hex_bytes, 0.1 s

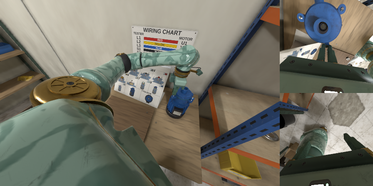R 329 611 -202, 0 100 -1, 47 -1 -88, 110. L 199 384 379, 0 100 -1, -21 -1 -98, 9. Base. Head 55 46. Camera 598, 0 72 69, 100 0 0

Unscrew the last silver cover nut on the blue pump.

80080080080080080000080C808800817807525FFB800800800800800
